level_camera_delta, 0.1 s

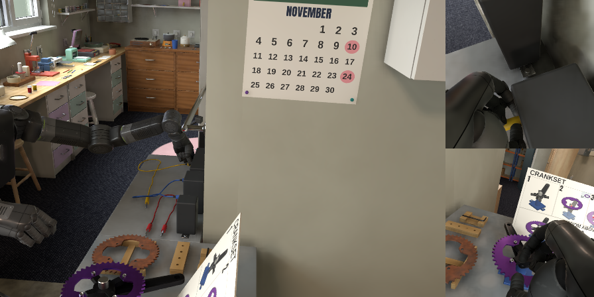R -386 555 842, 37 86 36, 93 -31 -21, 7, tips 17 31 106, 18 62 108, 6 44 74, -10 40 66, -22 39 60. L -89 705 1606, 36 87 -33, -2 -34 -94, 1, tips 11 -36 105, 19 -58 108, 6 -45 62, -10 -43 55, -22 -42 51. Base. Camera 1578, 1 36 93, 100 -4 0

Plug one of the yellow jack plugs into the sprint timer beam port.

R500500500500500500501t500500500i500500500m500500500r500500500l500500500 L505500499500501499499t508483491i503518487m500500500r500500500l500500500 B500500500
